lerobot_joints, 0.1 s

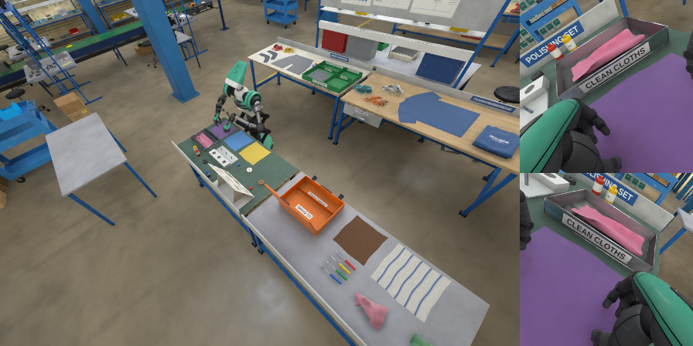R joints 17 44 -28 142 23 -85 53, 400 -115 27, -1 18 -98, 100 4 0, 19, tips 15 23 124, 16 71 126, 6 43 74, -10 40 66, -22 39 59. L joints 29 39 -42 137 21 -88 57, 410 65 28, -2 -17 -98, -100 10 0, 19, tips 15 -23 125, 15 -71 126, 6 -44 74, -10 -40 66, -22 -39 59. Torso joints 199. Base. Camera 1342 1902 1656, -36 -52 -78, -72 68 -12
{"right_j1.pos": 16.8, "right_j2.pos": 43.6, "right_j3.pos": -28.4, "right_j4.pos": 141.8, "right_j5.pos": 22.7, "right_j6.pos": -84.9, "right_j7.pos": 53.3, "right_grip.pos": 20, "right_thumb_x.pos": 15.2, "right_thumb_y.pos": 22.8, "right_thumb_z.pos": 124.2, "right_index_x.pos": 15.6, "right_index_y.pos": 71.1, "right_index_z.pos": 125.5, "right_middle_x.pos": 6.2, "right_middle_y.pos": 43.3, "right_middle_z.pos": 73.9, "right_ring_x.pos": -9.8, "right_ring_y.pos": 39.9, "right_ring_z.pos": 66.0, "right_little_x.pos": -21.6, "right_little_y.pos": 38.6, "right_little_z.pos": 59.5, "left_j1.pos": 29.5, "left_j2.pos": 38.8, "left_j3.pos": -41.8, "left_j4.pos": 137.0, "left_j5.pos": 20.9, "left_j6.pos": -87.7, "left_j7.pos": 56.8, "left_grip.pos": 20, "left_thumb_x.pos": 14.9, "left_thumb_y.pos": -22.9, "left_thumb_z.pos": 124.8, "left_index_x.pos": 15.1, "left_index_y.pos": -70.8, "left_index_z.pos": 125.7, "left_middle_x.pos": 5.9, "left_middle_y.pos": -43.7, "left_middle_z.pos": 74.0, "left_ring_x.pos": -10.2, "left_ring_y.pos": -40.3, "left_ring_z.pos": 66.1, "left_little_x.pos": -21.7, "left_little_y.pos": -39.3, "left_little_z.pos": 59.4, "t1.pos": 198.6, "forward.pos": 0.0, "left.pos": 0.0, "turn_left.pos": 0.0}

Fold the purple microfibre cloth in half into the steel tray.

{"right_j1.pos": 16.3, "right_j2.pos": 43.7, "right_j3.pos": -28.6, "right_j4.pos": 141.5, "right_j5.pos": 22.3, "right_j6.pos": -84.3, "right_j7.pos": 53.3, "right_grip.pos": 20, "right_thumb_x.pos": 15.3, "right_thumb_y.pos": 22.7, "right_thumb_z.pos": 124.2, "right_index_x.pos": 15.5, "right_index_y.pos": 71.1, "right_index_z.pos": 125.5, "right_middle_x.pos": 6.2, "right_middle_y.pos": 43.3, "right_middle_z.pos": 74.0, "right_ring_x.pos": -9.9, "right_ring_y.pos": 39.9, "right_ring_z.pos": 65.7, "right_little_x.pos": -21.4, "right_little_y.pos": 38.6, "right_little_z.pos": 59.5, "left_j1.pos": 29.1, "left_j2.pos": 38.9, "left_j3.pos": -42.0, "left_j4.pos": 136.8, "left_j5.pos": 20.5, "left_j6.pos": -87.2, "left_j7.pos": 56.8, "left_grip.pos": 20, "left_thumb_x.pos": 15.0, "left_thumb_y.pos": -23.1, "left_thumb_z.pos": 124.8, "left_index_x.pos": 14.6, "left_index_y.pos": -70.1, "left_index_z.pos": 125.6, "left_middle_x.pos": 6.2, "left_middle_y.pos": -43.3, "left_middle_z.pos": 73.9, "left_ring_x.pos": -10.3, "left_ring_y.pos": -40.6, "left_ring_z.pos": 65.5, "left_little_x.pos": -21.2, "left_little_y.pos": -39.5, "left_little_z.pos": 59.1, "t1.pos": 198.6, "forward.pos": 0.0, "left.pos": 0.0, "turn_left.pos": 0.0}
